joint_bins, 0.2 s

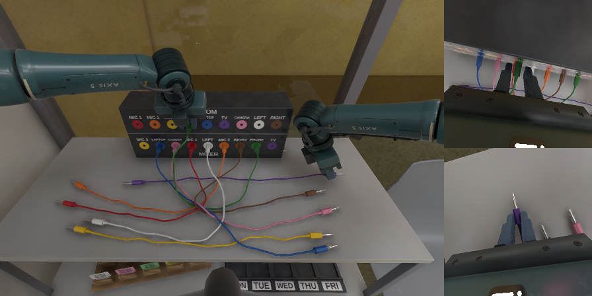R joints 94 34 -115 83 -104 89 -40, 522 -300 834, 1 -49 -87, -100 -2 0, 13. L joints 102 25 -105 89 -106 68 -112, 593 93 949, 48 0 -88, 0 -100 0, 23. Torso joints 347. Base. Head 0 41. Camera 113 0 1283, 75 0 -66, 0 -100 0

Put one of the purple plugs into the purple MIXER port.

135 131 128 142 124 128 116 0 138 131 127 140 132 138 147 52 128 128 128 128 128 128
